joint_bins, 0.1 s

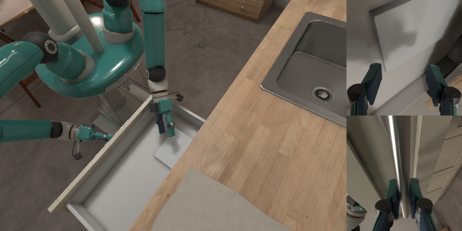R joints 62 53 135 -82 -64 -108, 385 -276 794, 81 50 -30, -34 0 -94, 11. L joints -24 62 105 -6 -24 103, 561 -136 825, 53 -54 -65, 78 0 63, 58. Torso joints 538. Camera 782 -311 1481, -33 34 -88, 81 59 -7

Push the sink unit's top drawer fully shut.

127 128 128 129 128 129 1 130 116 133 119 135 136 155 128
